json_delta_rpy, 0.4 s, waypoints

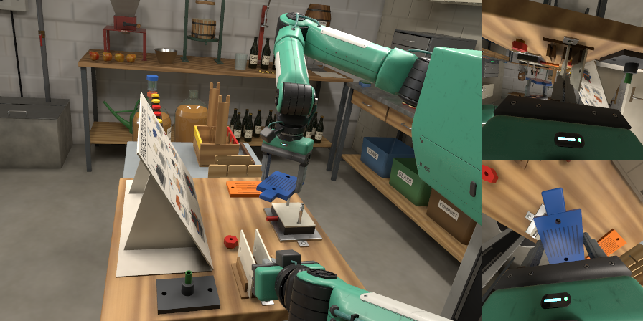R 439 -174 121, 0 0 -100, 79 -62 0, 79. L 520 82 75, 5 -91 -42, 100 6 -1, 3. Camera 708 642 529, -18 -90 -39, -98 15 10

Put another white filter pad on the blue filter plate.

{"right": {"position": {"x": -37.1, "y": 3.4, "z": -2.5}, "rotation": {"roll": 0.4, "pitch": 0.2, "yaw": 37.0}, "grip": 0.63}, "left": {"position": {"x": -0.1, "y": -0.1, "z": 0.0}, "rotation": {"roll": 0.0, "pitch": 0.0, "yaw": -0.2}, "grip": 0.00}}
